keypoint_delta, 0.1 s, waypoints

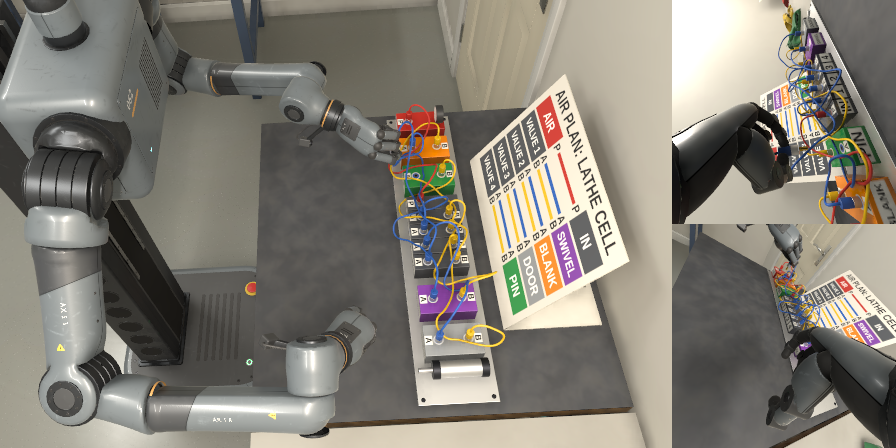R -28 1016 390, 0 100 1, 54 -1 84, 39, tips 17 8 115, 27 84 117, 6 44 75, -13 40 66. L 83 983 814, 83 50 26, -41 22 88, 1, tips 16 -33 108, 25 -56 110, 6 -45 63, -14 -43 57. Base. Camera 1137, -4 84 54, 100 5 0

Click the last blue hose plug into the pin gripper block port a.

R501500499498500497503500504t500500500i500500500m500500499r500500500 L527528494505485511507483513t506477487i499521483m500500500r500501501
